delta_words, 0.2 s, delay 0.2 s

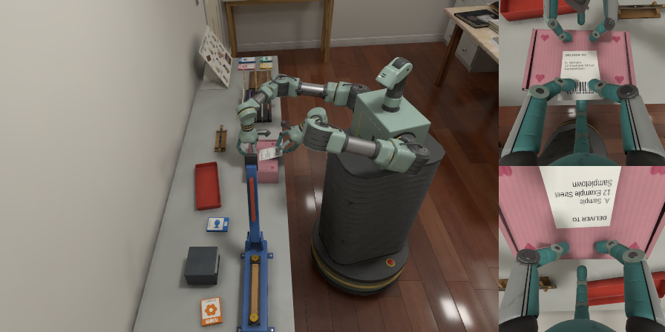R -71 1083 1212, 0 100 0, -56 0 -83, 45, tips 0 -30 147, 28 15 147, -25 15 147. L 73 1059 1207, -69 72 4, -32 -36 88, 26, tips 0 20 146, 18 -10 147, -18 -11 147. Base. Camera 1175, -5 69 72, 100 7 0

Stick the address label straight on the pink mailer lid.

R left 1 away 1 tipaway 0 close 1t500500501i497502500m500500500 L right 0 tipaway 0 close 1t500500500i499500500m501501500 B500500500
